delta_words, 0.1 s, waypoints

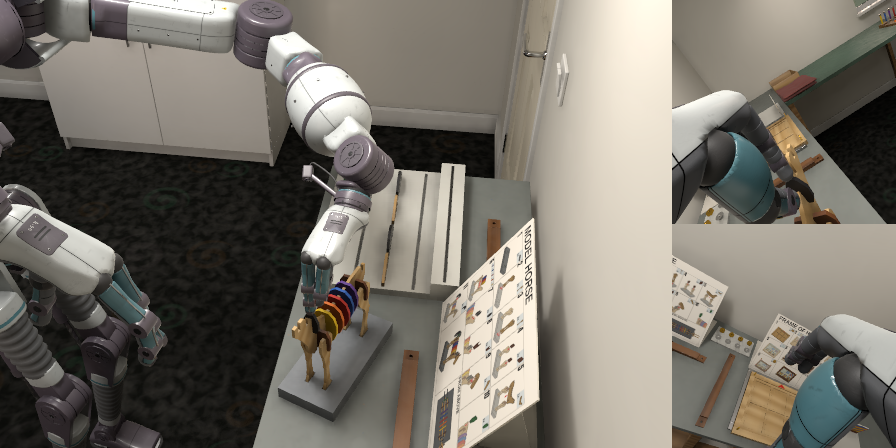R -280 619 551, 1 100 0, 95 0 -30, 119, tips 21 -14 152, 30 130 154, 6 130 155. L -52 921 871, -17 93 -32, 26 35 90, 5, tips 21 -37 153, 25 -69 155, 9 -56 79. Base. Camera 1152, -1 65 76, 100 2 0

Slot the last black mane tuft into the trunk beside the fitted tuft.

R down 1 tipaway 0t500500500i500500500 L left 2 up 12 away 6 close 2t501495500i499494500m500501510 B500501500
